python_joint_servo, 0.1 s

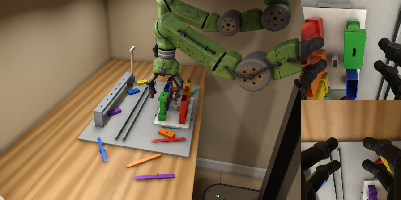R joints 14 -10 75 43 129 136 -65, 508 -303 140, 0 0 -100, -100 0 0, 32, tips 18 -24 147, 18 24 146, -18 24 147, -18 -24 147. L joints -20 -21 62 72 119 149 -40, 435 69 121, 1 0 -100, 100 1 1, 73, tips 18 45 147, 18 -44 147, -18 -44 147, -18 44 147. Torso joints 817. Base. Camera 297 865 549, 21 -85 -49, -97 -24 0
right.servo_j([0.243, -0.182, 1.306, 0.744, 2.248, 2.379, -1.138])
right.gripper.move(0.032)
right.move_thumb(0.018, -0.024, 0.147)
right.move_index(0.018, 0.024, 0.146)
right.move_middle(-0.018, 0.024, 0.147)
right.move_ring(-0.018, -0.024, 0.147)
left.servo_j([-0.347, -0.363, 1.090, 1.258, 2.084, 2.593, -0.703])
left.gripper.move(0.073)
left.move_thumb(0.018, 0.045, 0.147)
left.move_index(0.018, -0.044, 0.147)
left.move_middle(-0.018, -0.044, 0.147)
left.move_ring(-0.018, 0.044, 0.147)
torso.move(0.817)
base.move(0.000, 0.000, 0.000)

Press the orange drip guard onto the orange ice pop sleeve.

right.servo_j([0.243, -0.184, 1.307, 0.745, 2.248, 2.379, -1.138])
right.gripper.move(0.033)
right.move_index(0.018, 0.024, 0.147)
left.servo_j([-0.302, -0.414, 1.173, 1.242, 2.050, 2.634, -0.794])
left.move_middle(-0.018, -0.045, 0.147)
left.move_ring(-0.018, 0.045, 0.147)
